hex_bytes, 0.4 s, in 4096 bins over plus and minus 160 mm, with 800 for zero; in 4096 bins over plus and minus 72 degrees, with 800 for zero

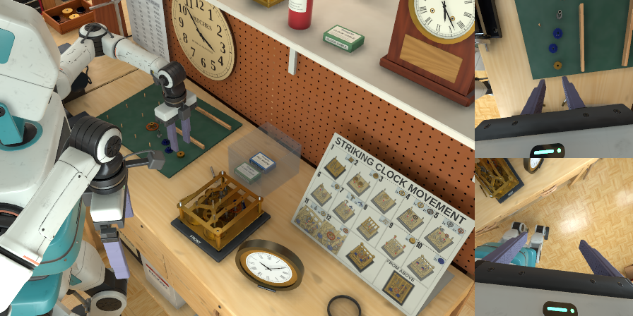R -222 787 582, 0 100 0, 10 0 -100, 128. L -193 1100 1189, 0 100 0, 67 0 74, 41. Base. Camera 1199, -1 70 71, 100 1 0

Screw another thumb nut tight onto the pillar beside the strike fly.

8008008008008008000009148A9A6D7FE80268BAED800800800
